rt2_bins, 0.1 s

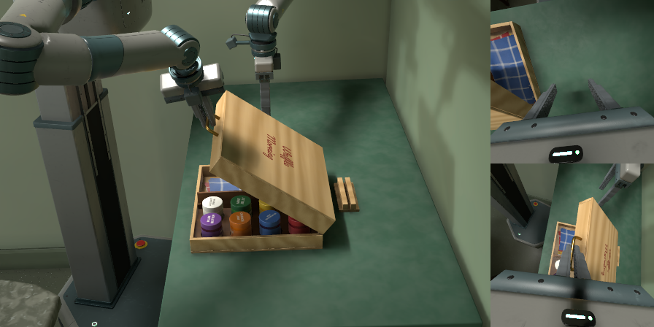R 380 -259 1056, 3 48 -88, 96 23 16, 8. L 442 60 928, 0 0 -100, -23 97 0, 80. Base. Camera 810 -1516 1751, -23 82 -52, 97 24 -5

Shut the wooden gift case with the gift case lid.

0 124 127 123 128 126 128 244 128 128 128 128 128 128 96 128 128 128
